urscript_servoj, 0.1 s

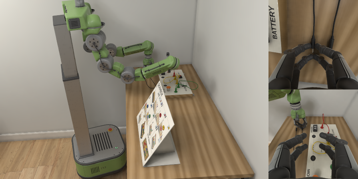R joints 22 15 32 67 119 -143 72, 576 -176 176, 18 82 -54, 98 -21 1, 34, tips 18 -25 146, 18 25 147, -18 25 147, -18 -25 147. L joints -15 -1 59 43 44 -126 54, 529 74 14, 0 0 -100, -100 9 0, 8, tips 18 11 146, 18 -13 146, -18 -6 146, -18 6 146. Torso joints 685. Base. Camera -102 -1689 980, 23 83 -51, 95 -30 -5
servoj([0.3906, 0.2653, 0.5528, 1.1729, 2.0781, -2.5023, 1.2589]) # right
rq_move(186) # right
set_thumb([0.018, -0.025, 0.146]) # right
set_index([0.018, 0.025, 0.147]) # right
set_middle([-0.018, 0.025, 0.147]) # right
set_ring([-0.018, -0.025, 0.147]) # right
servoj([-0.2664, -0.0234, 1.0341, 0.7504, 0.7762, -2.1951, 0.9468]) # left
rq_move(240) # left
set_thumb([0.018, 0.011, 0.146]) # left
set_index([0.018, -0.013, 0.146]) # left
set_middle([-0.018, -0.006, 0.146]) # left
set_ring([-0.018, 0.006, 0.146]) # left
set_torso([0.685])
set_base([0.000, 0.000, 0.0000])

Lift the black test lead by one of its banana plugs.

servoj([0.3902, 0.2664, 0.5524, 1.1721, 2.0775, -2.5019, 1.2587]) # right
servoj([-0.2659, -0.0240, 1.0293, 0.7510, 0.7734, -2.1899, 0.9438]) # left
rq_move(255) # left
set_thumb([0.018, -0.001, 0.141]) # left
set_index([0.018, 0.004, 0.139]) # left
set_middle([-0.018, 0.009, 0.138]) # left
set_ring([-0.018, -0.010, 0.138]) # left
set_base([0.000, 0.000, 0.0004])
